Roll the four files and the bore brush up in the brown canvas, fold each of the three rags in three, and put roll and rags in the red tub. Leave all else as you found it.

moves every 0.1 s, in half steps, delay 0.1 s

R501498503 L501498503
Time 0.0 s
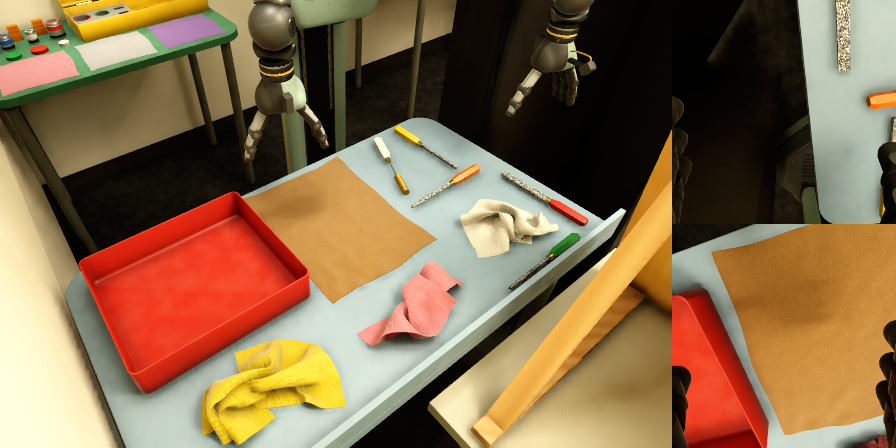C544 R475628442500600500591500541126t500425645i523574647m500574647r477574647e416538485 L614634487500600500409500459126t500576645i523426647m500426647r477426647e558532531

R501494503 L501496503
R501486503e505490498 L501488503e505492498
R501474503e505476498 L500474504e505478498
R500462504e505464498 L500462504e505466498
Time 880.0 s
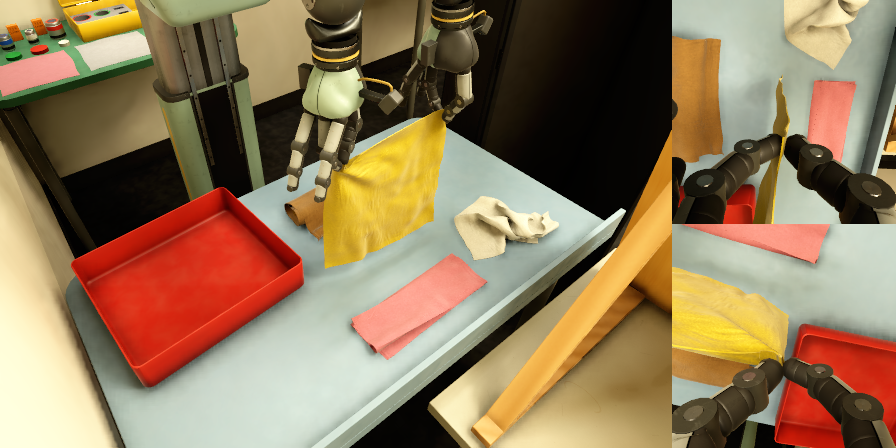C544 R501599391502600497449498414000t500490646i523586641m500507648r477586641e432490393 L545600423507600502560497420000t500508646i523423645m500493648r477422645e560505489

R496502502499464502500 L496502502
R495502504499462502500 L495502504
R495502504499462502500
R495502504500464500500 L495500504
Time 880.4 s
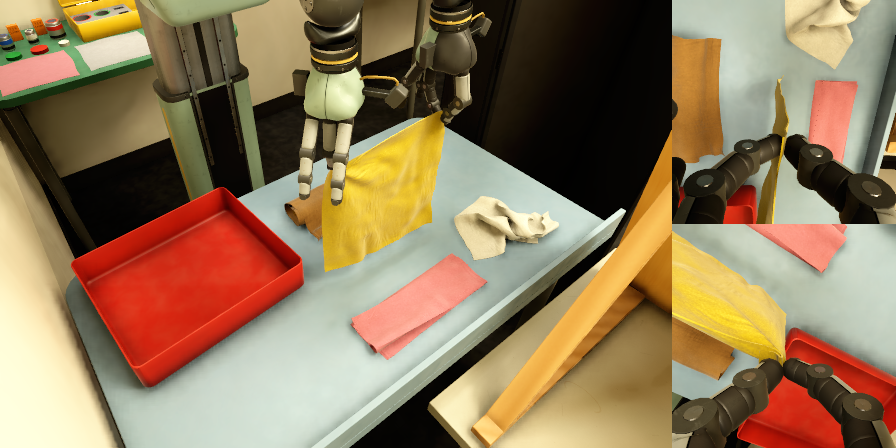C544 R501600391502600497471498404000t500490646i523586641m500507648r477586641e432490393 L545601423508600502560497420000t500508646i523423645m500493648r477422645e559503489

R496502502500464500500 L496502502
R496500502500464500500 L496502502
R496500502499468502500 L496502502
R496502502499472502500m500489495
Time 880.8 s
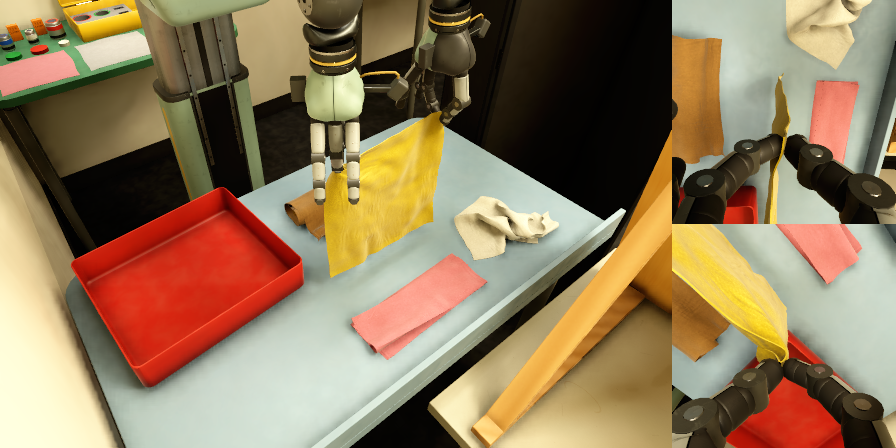C544 R500600391502600497502497400000t500490646i523586641m500506648r477586641e432489394 L544602424507600502560497420000t500508646i523423645m500493648r477422645e560504489

R496502502500476500500i500499500r500499500 L498500503
R496500502500480500500 L496500502
R497498501500486500500i500501500r500501500 L496500502
R497498501500490500500
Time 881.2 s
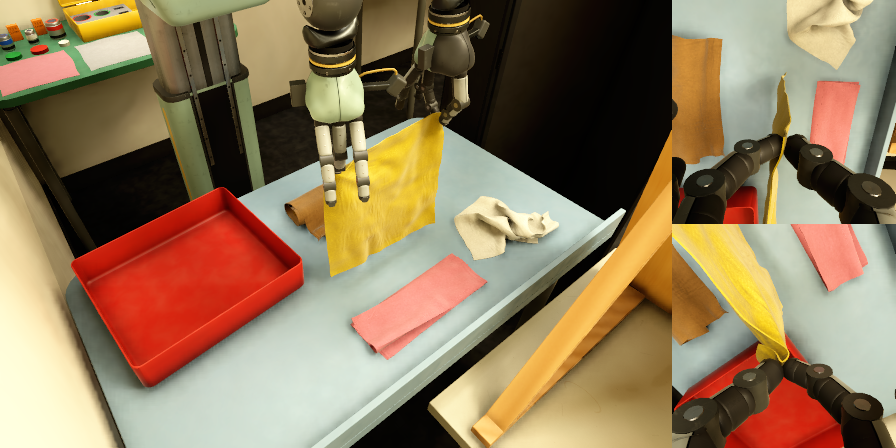C544 R500601392502600498519497402000t500491645i523585641m500506648r477585641e433488395 L544602424507600502560497420000t500508646i523423645m500493648r477422645e560504489

hold
Ri500501499
Ri500502498
Rt500506498i500501499m500490496r500499500
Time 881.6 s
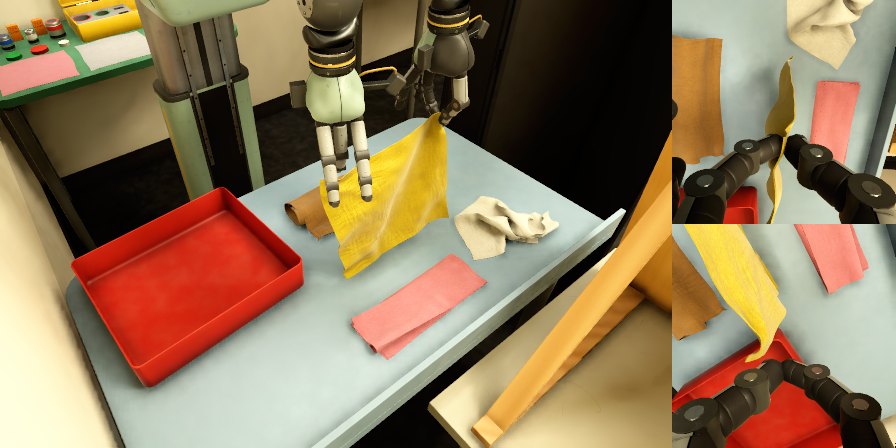C544 R500601391502600498522497402000t500492645i523587641m500504647r477587641e433487395 L544602424507600502560497420000t500508646i523423645m500493648r477422645e560504489

Rt500507497i500497502m500488495r500498501
Ri500494503m500490495r500497502
Ri500496502
Ri500499500r500499500
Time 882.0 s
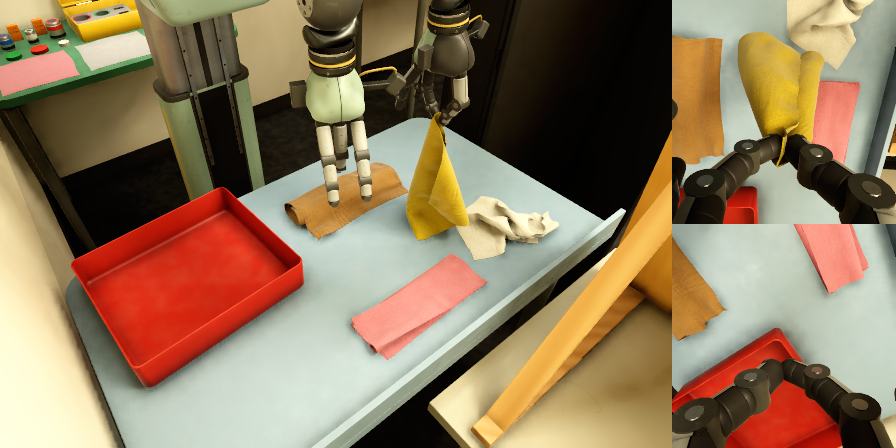C544 R500601391502600498522497402000t500492645i523584642m500504647r477585642e433487395 L544602424507600502560497420000t500508646i523423645m500493648r477422645e560504489

Rt500509496m500487493r500500499
Rt500503499i500497501m500496498r500499500
Ri500502499r500502499
Rt500502498i500505497r500505498
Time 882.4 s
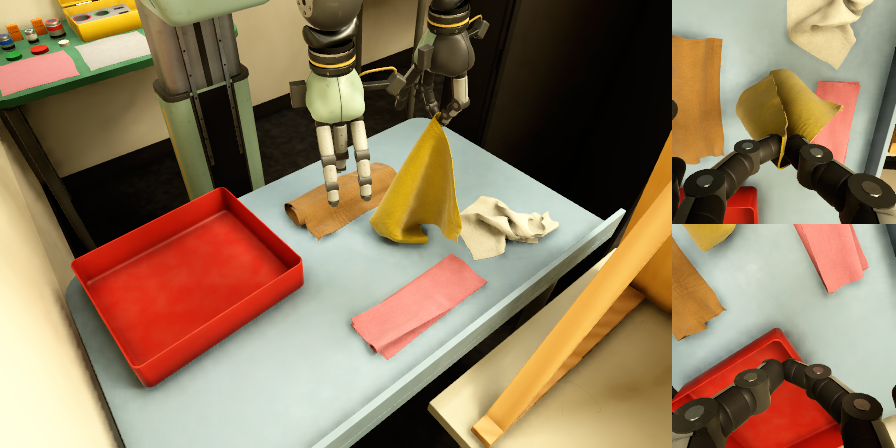C544 R500601391502600498522497402000t500492645i523582643m500505647r477583642e433487395 L544602424507600502560497420000t500508646i523423645m500493648r477422645e560504489

Ri500507497m500495497r500506497
Ri500505497
Ri500503498r500502498
hold
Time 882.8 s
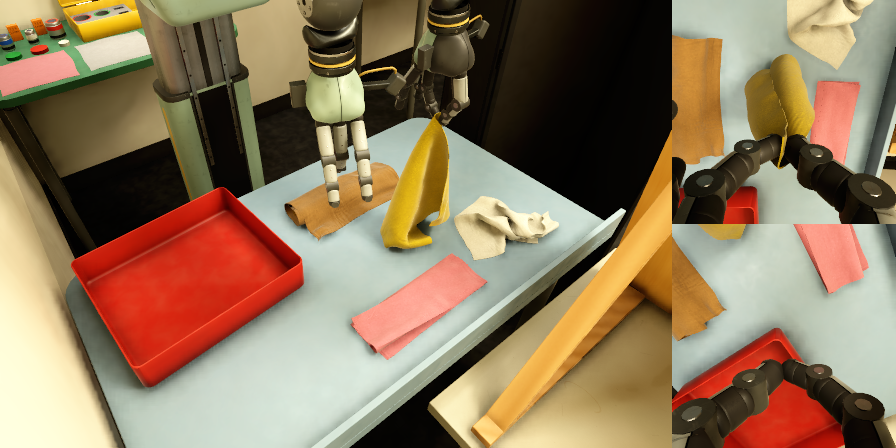C544 R500601391502600498522497402000t500491644i523589639m500505647r477589640e433487395 L544602424507600502560497420000t500508646i523423645m500493648r477422645e560504489

Rr500501499
hold
Rm500496498
Rr500501500
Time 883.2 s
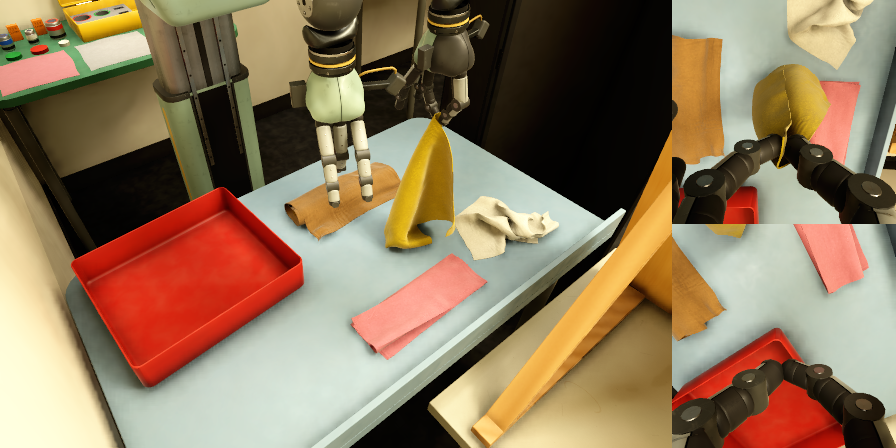C544 R500601391502600498522497402000t500491644i523590638m500505646r477590638e433487395 L544602424507600502560497420000t500508646i523423645m500493648r477422645e560504489

Rt500502499
hold
hold
hold
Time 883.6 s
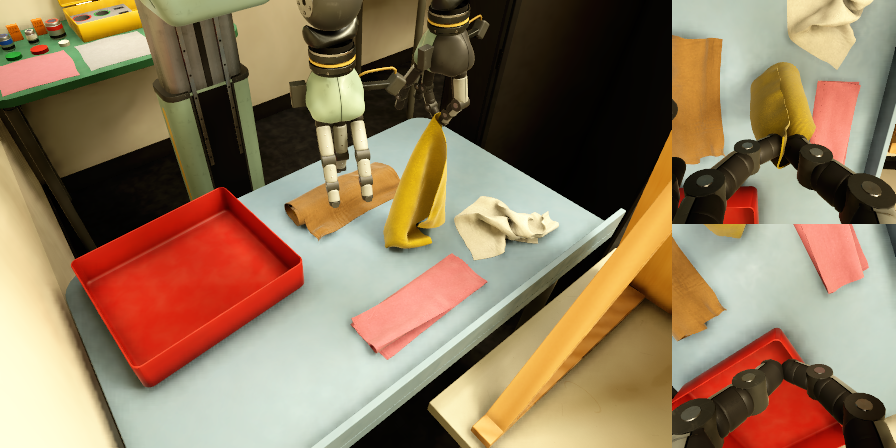C544 R500601391502600498522497402000t500491644i523590638m500505646r477591638e433487395 L544602424507600502560497420000t500508646i523423645m500493648r477422645e560504489

Rr500500499
hold
Rr500500499
hold
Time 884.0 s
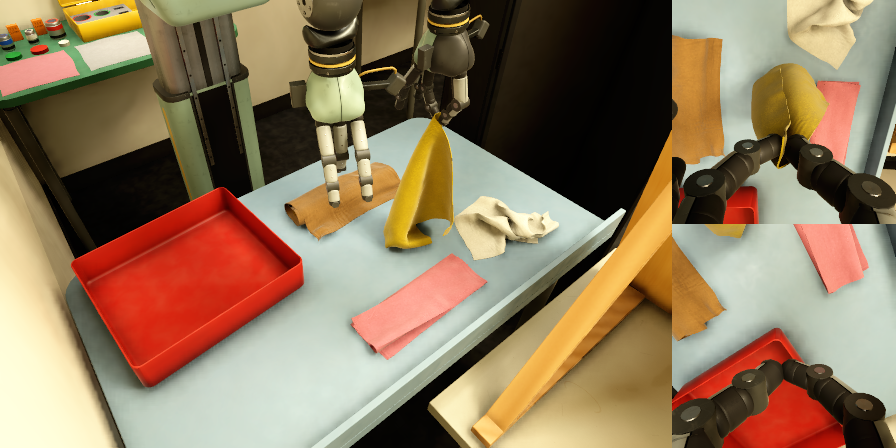C544 R500601391502600498522497402000t500491644i523590638m500505646r477590638e433487395 L544602424507600502560497420000t500508646i523423645m500493648r477422645e560504489

hold
hold
Rr500500501
Rt500502499
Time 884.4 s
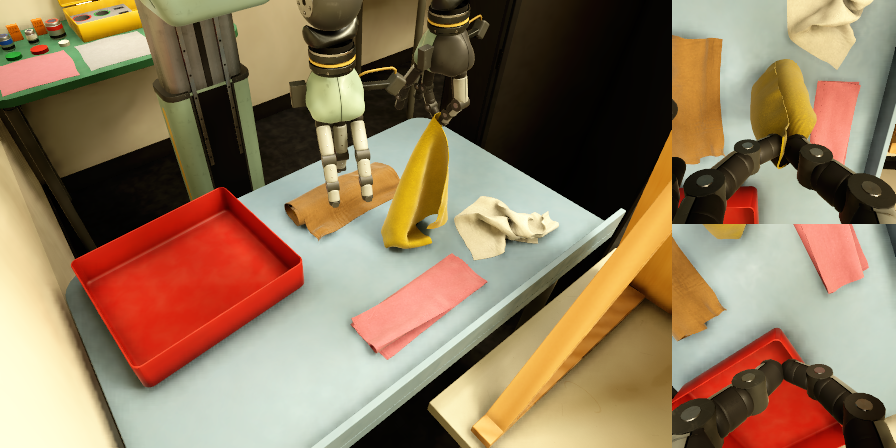C544 R500601391502600498522497402000t500491644i523590638m500505646r477591638e433487395 L544602424507600502560497420000t500508646i523423645m500493648r477422645e560504489

Rm500497498
hold
hold
hold
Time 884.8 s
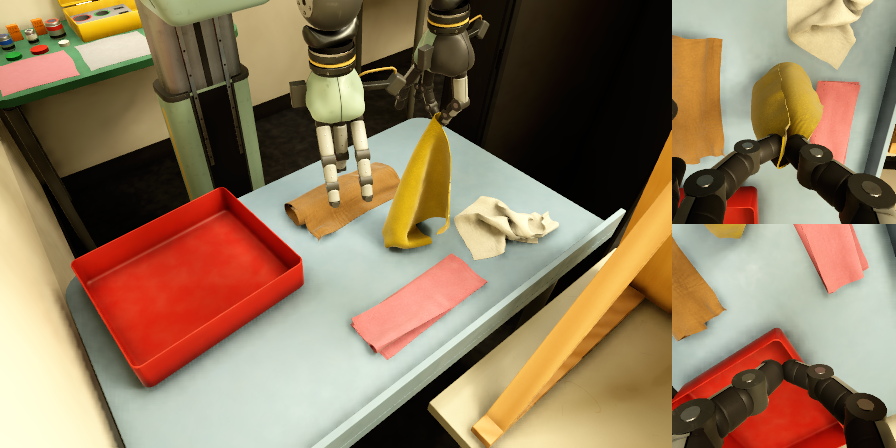C544 R500601391502600498522497402000t500491644i523590638m500506646r477591638e433487395 L544602424507600502560497420000t500508646i523423645m500493648r477422645e560504489

Rm500496499
hold
hold
hold
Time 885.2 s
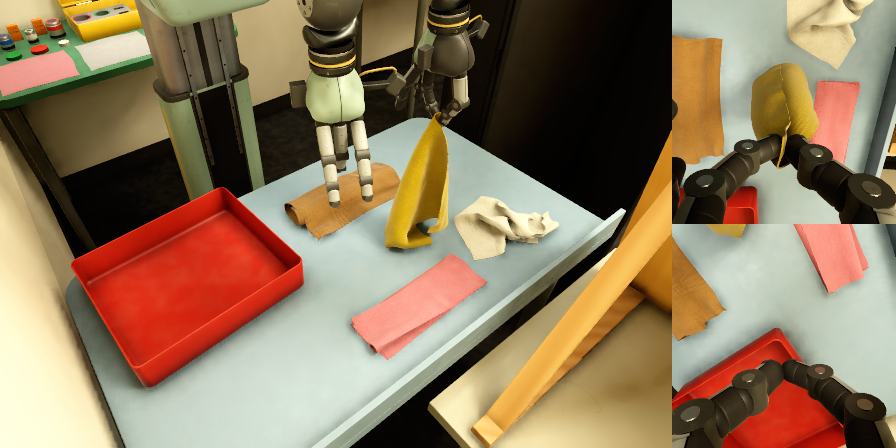C544 R500601391502600498522497402000t500491644i523590638m500506646r477591639e433487395 L544602424507600502560497420000t500508646i523423645m500493648r477422645e560504489

hold
hold
hold
hold
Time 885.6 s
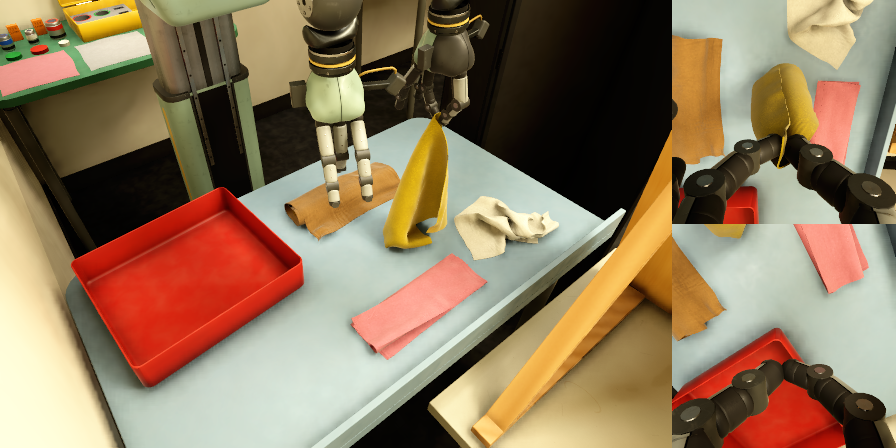C544 R500601391502600498522497402000t500491644i523590638m500505646r477591639e433487395 L544602424507600502560497420000t500508646i523423645m500493648r477422645e560504489

hold
hold
hold
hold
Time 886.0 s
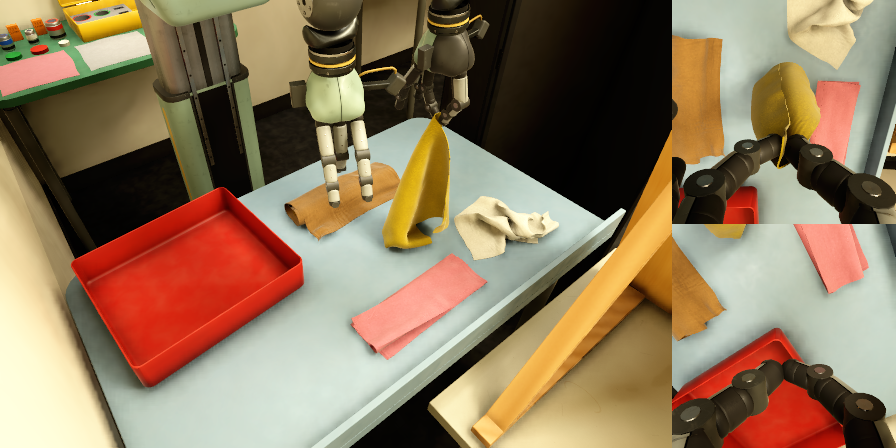C544 R500601391502600498522497402000t500491644i523590638m500505646r477591639e433487395 L544602424507600502560497420000t500508646i523423645m500493648r477422645e560504489

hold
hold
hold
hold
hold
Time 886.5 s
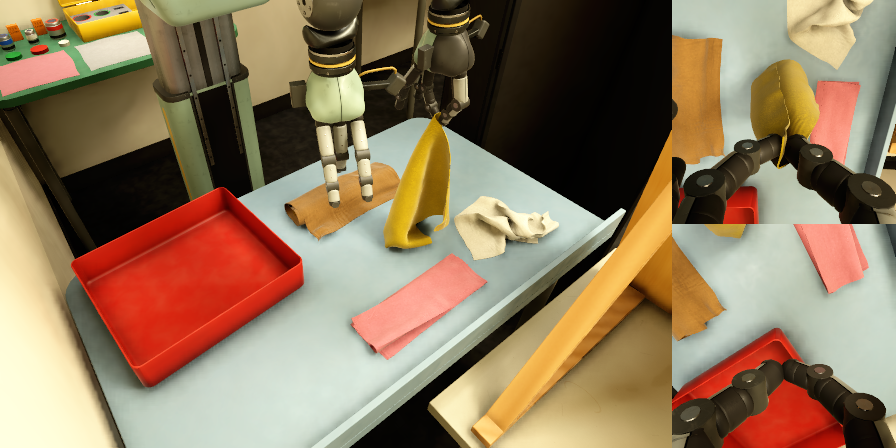C544 R500601391502600498522497402000t500491644i523590638m500505646r477591639e433487395 L544602424507600502560497420000t500508646i523423645m500493648r477422645e560504489

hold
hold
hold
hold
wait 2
